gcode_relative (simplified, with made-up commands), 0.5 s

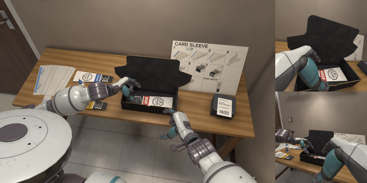R 524 -251 214, 13 59 -80, 92 22 31, 63, tips 22 1 154, 21 115 155, 9 54 93. L 695 -36 124, 18 -69 -70, -96 -28 2, 57, tips 22 -5 153, 21 -110 155, 9 -54 93. Base. Camera 73 -336 1082, 53 25 -81, 39 -92 -3

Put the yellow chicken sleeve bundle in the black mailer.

T1 G91 G1 X-2.4 Y28.7 Z-3.5 A7.1 B-2.1 C0.9 S63.2
T2 G91 G1 X-12.0 Y26.2 Z4.5 A-0.3 B0.3 C0.9 S56.8
